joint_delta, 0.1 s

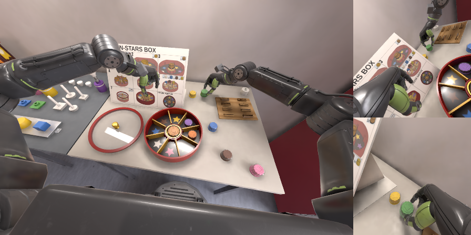R joints 82 34 -89 72 88 -42 30, 635 -103 62, -9 36 -93, 97 26 1, 22, tips 15 21 124, 15 72 125, 7 44 69, -10 41 61, -22 40 55. L joints 96 55 -87 113 77 -63 33, 494 164 160, 1 -1 -100, -87 49 -1, 33, tips 15 -14 124, 15 -80 125, 6 -43 74, -10 -41 66, -22 -39 60. Torso joints 365. Base. Camera 97 9 505, 59 7 -80, 11 -99 0

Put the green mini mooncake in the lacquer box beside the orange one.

R518538503586543477448485t500505499i500495499m500500500r500500500l500500500 Lt500500500i500500500m500500500r499500499l500500500 B500500500
